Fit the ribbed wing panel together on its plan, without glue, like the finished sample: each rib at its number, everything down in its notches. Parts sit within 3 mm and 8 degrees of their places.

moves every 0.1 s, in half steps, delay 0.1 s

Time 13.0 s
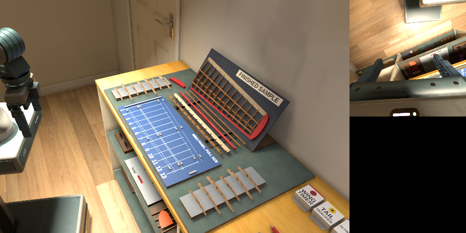C538 R404632402500600500484500599110e325545430

hold
B504500495
B513500481
B526499462
B537498445
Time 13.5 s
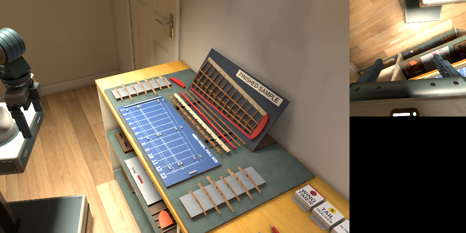C538 R406632399500600500489500599110e329545430

R504502498 B544497437
B546497435
R498500499 B544498439
B537498449
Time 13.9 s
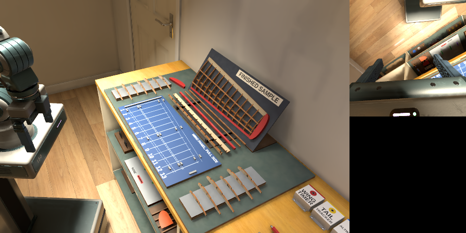C538 R417632385500600500508500600110e346545430

B527499463
B514499481
B505500501
R499498502 B503500516
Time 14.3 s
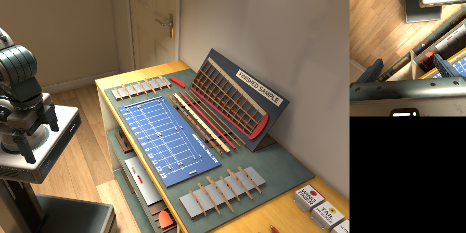C538 R420632379500600500515500599110e353545429

B508500530
B514500543
B518501555
R501500503 B521501564
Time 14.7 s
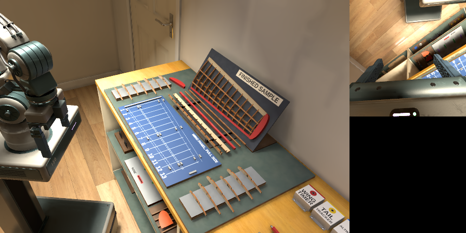C538 R431632387500600500504500600110e359545429

R501500503 B523501571
B525502576
B526502581
B526502580
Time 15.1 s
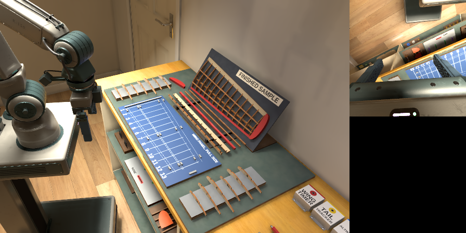C538 R451632405500600500482500598110e371545430

B525502576
B523502572
B521501564
B518501554
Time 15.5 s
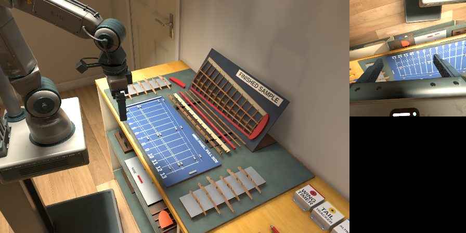C538 R466632425500600500462500593110e383545433

B514501542
B510501530
B505500515
R499500497
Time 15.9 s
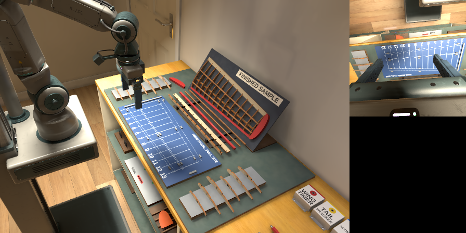C538 R471632436500600500453500588110e388545436

hold
hold
hold
hold
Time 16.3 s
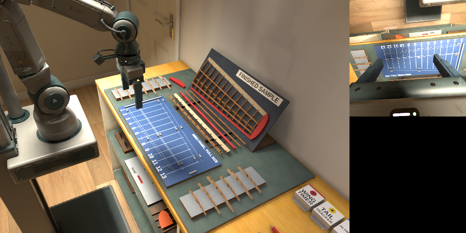C538 R471632435500600500453500589110e387545436

hold
R509500508500508500500
R523500520500520500500
R544502535500538500500
R563508550500554500460
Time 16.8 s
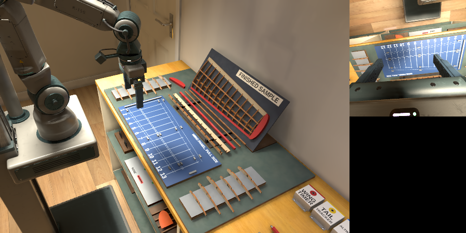C538 R474632438500600500463500593110e392544440

R576528563500564500460
R583550570500570500460
R588574571499574497460
R588588571499574497460
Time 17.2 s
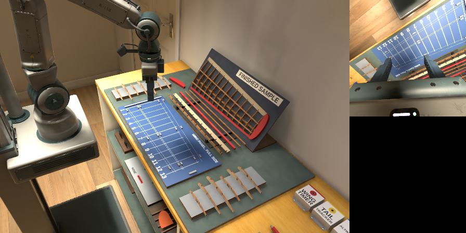C538 R490639451499600500509501600049e413545456

R585596571501574498481
R585596571501574498500
R586598570501574498500
R583596567501570498500e596576588
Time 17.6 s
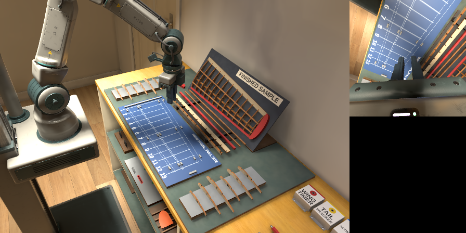C538 R507659466499600499559501580015e436556476

R570590557499560497500
R555580545499548497500
R535566527501532498500
R519552515501518498500
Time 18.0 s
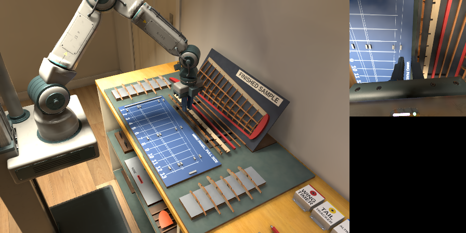C538 R520677478499600499586502550015e449570488

R508536505
R502520501
R500508500
R500502500
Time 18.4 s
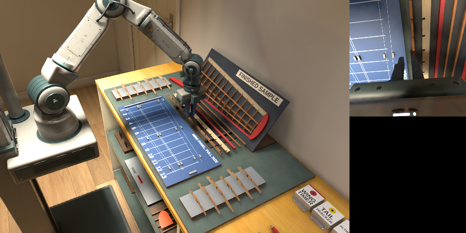C538 R522684479500600499589501546015e452573490

hold
hold
R509502497502500504500
R518504495504500505500
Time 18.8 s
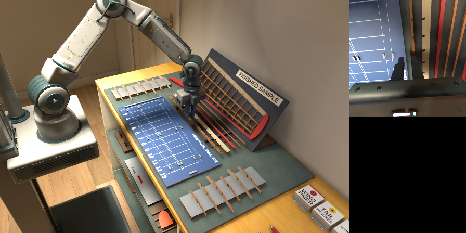C538 R522684479499600500589501546015e453574489

R516512494
R506518499
R500518500
R500514500
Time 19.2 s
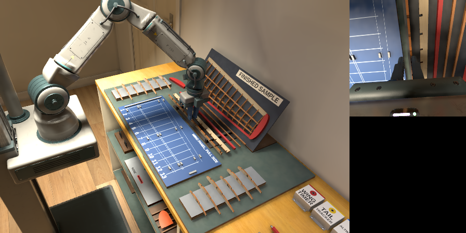C538 R525688478497600501589502546015e456576489

R500510500
R500504500500500500485
hold
hold
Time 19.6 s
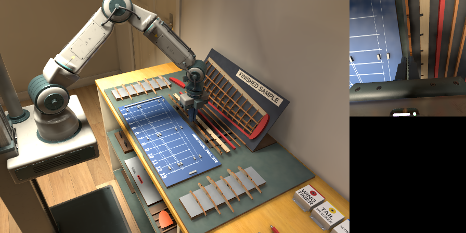C538 R525689478497600501589502546000e457577489

hold
R500498500
R500486500
R498472499
R484468495
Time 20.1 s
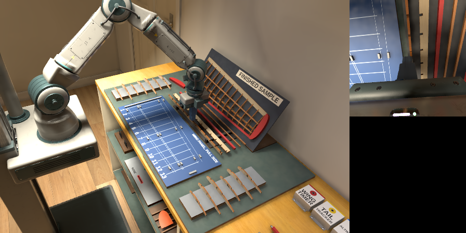C538 R525686478497600501589502546000e455576489

R466472486
R438484470
R412494460
R391500451
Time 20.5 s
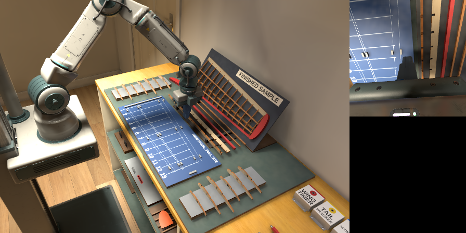C538 R513682472498600501589502546000e448567485

R383500449
R395500452
R415502462
R442510475
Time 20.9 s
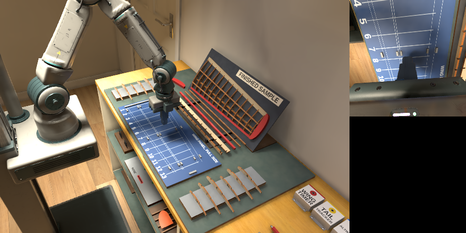C538 R491682462498600501589501546000e437557477

R466518486
R485520493
R497518498
hold
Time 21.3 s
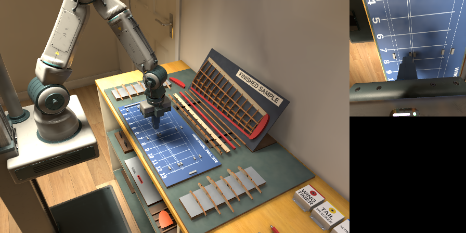C538 R487686460498600501589502546000e437557476

hold
R500500500
hold
R502500501500502500515
R516498508
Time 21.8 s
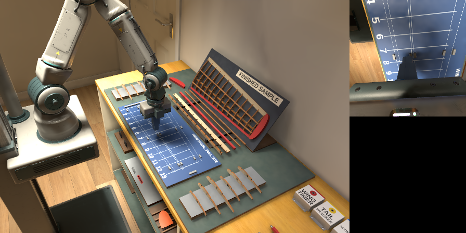C538 R487687460497600501589502546006e438558476

R533498519500500500500
R563498538
R591498554499498497500e537538545
R613500565
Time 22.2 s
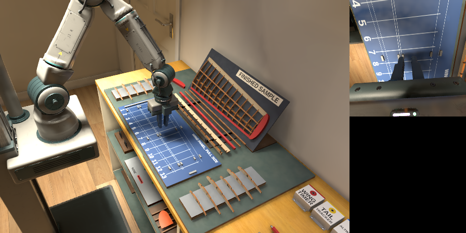C538 R499686468498600501589502546015e443562482

R618500569499498497500
R604500560
R583502549499500497500
R553506532499500497500
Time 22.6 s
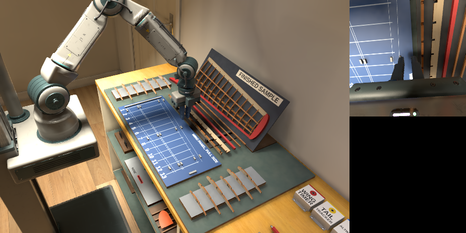C538 R520686481499600500588501547015e452573490

R531512518
R513516506
R504516500
R500510500
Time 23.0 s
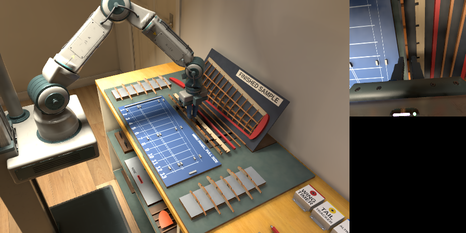C538 R524689483499600500588501547015e455577492

hold
hold
hold
R500510500
R498518499
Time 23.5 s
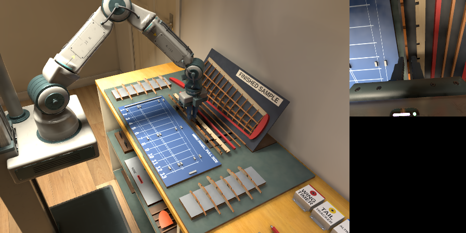C538 R524690483500600500588500547015e456578492

R498520499
R498514499
R500508500
R500504500500500500485
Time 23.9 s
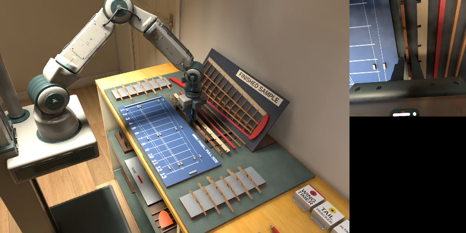C538 R524694483500600500588500547015e457579492

hold
hold
hold
R500498500
R500486500
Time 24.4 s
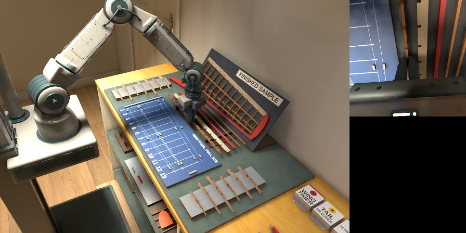C538 R524694483500600500588500547004e457579492

R497472501
R486468496
R469472485
R440484471
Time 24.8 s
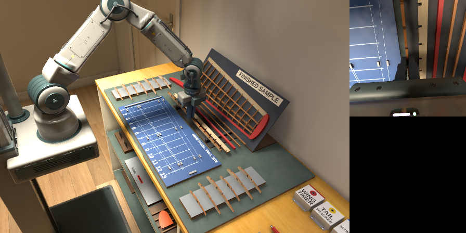C538 R521688482500600500588500547004e453574491

R413494461
R393498452
R386500448
R397500453
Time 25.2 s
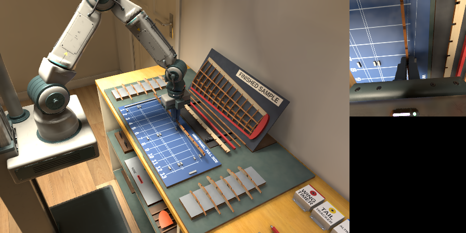C538 R501687472500600500588500547004e443563484

R417502463
R445510474
R469518485
R487520494
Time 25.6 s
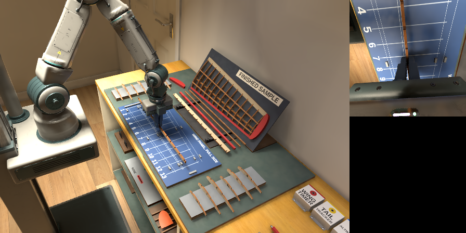C538 R488689466500600500588500547004e438559479

R497518498
hold
hold
R500500500
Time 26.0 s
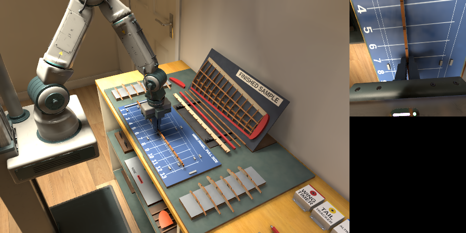C538 R487691466500600500588500547004e440560480

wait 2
R501504498
R501508498
R501512498
R500512500
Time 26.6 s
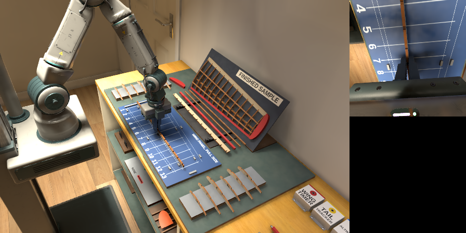C538 R488693465500600500588500547004e441561480

R499510502
R499508502e506506506
R499506502e503506507
R500504504e501504506
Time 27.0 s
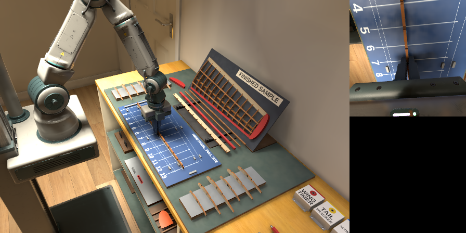C538 R487695466500600500588501547004e443562481

R500502504
hold
hold
R499500502500500500511
hold
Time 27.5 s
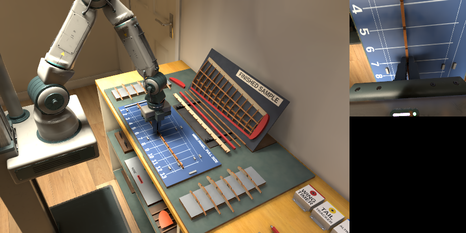C538 R487695466499600500588501547004e443562481

hold
hold
R500496500500500500512
R500482500
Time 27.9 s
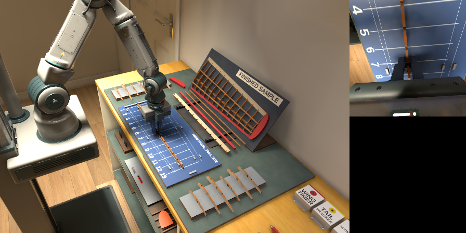C538 R487695466499600500588501547027e442562481

R503468502
R509456504
R527460510
R554476523
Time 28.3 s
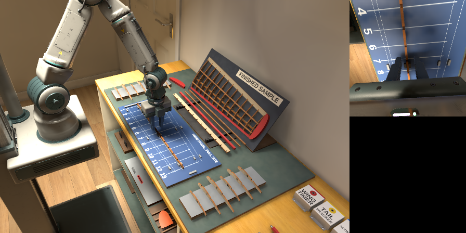C538 R489688467500600500588500547027e437559481

R582492536500500500500
R606500547
R617500551
R618500552
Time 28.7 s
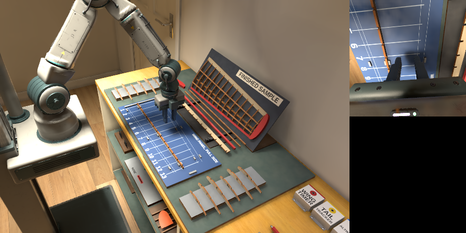C538 R507686475499600500588501547027e446568488

R609500549
R588500540
R564502529
R539510518
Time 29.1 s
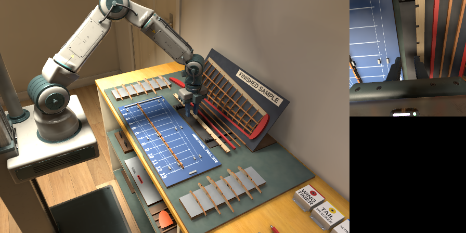C538 R527686485499600499588501547027e456578492

R519516507
R508518503
R502512501
R500506500
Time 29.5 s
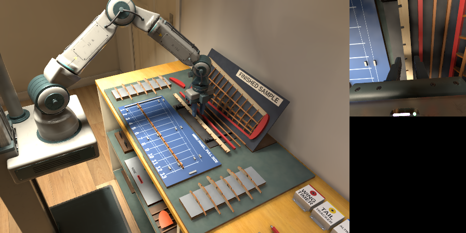C538 R531689487499600500588501547027e459582493

hold
hold
R500512500
R500522500
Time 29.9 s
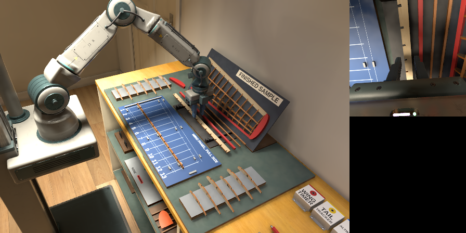C538 R531690487500600500588500547027e459582493

R500524500
R500516500
R500510500
R500506500500500500473
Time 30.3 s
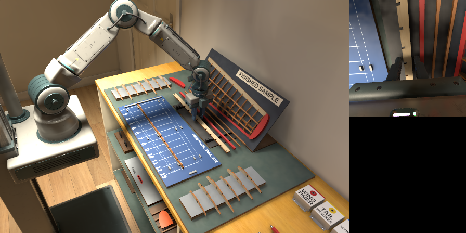C538 R531694487500600500588500547027e460584493

hold
hold
hold
R500496500
R500486500
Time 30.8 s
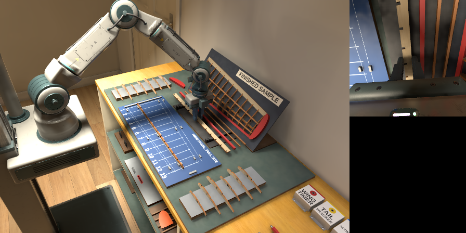C538 R531694487500600500588500547017e460584493

R498474499
R487468494e480478501
R470470488500504500500e471470500
R442482475500508500500e463458495
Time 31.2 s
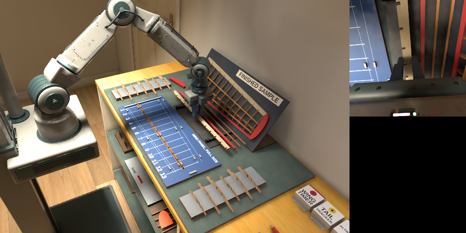C538 R528689486500600500589500546017e457579493

R420494465500510500500e457452489
R417498463500510500500
R425502468500508500500
R448510478499506502500
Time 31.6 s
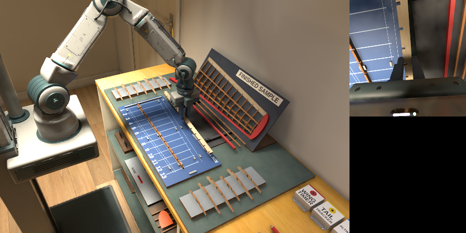C538 R512688478501600500592499540017e448570490

R470520488499504502500
R487520494
R497516498
R500508500
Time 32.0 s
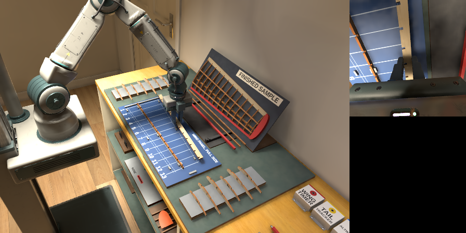C538 R508692476500600500592500538017e448570490

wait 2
R500500500
hold
R500506500498500499500
R500510500
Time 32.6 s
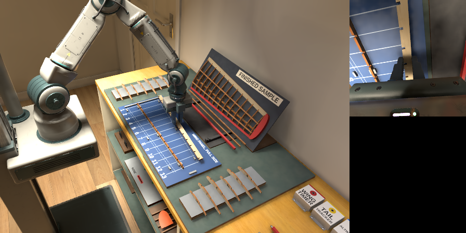C538 R508692477500600500592500538017e449570490

R500512500498500499500
R500510500
R500510500
R500510500
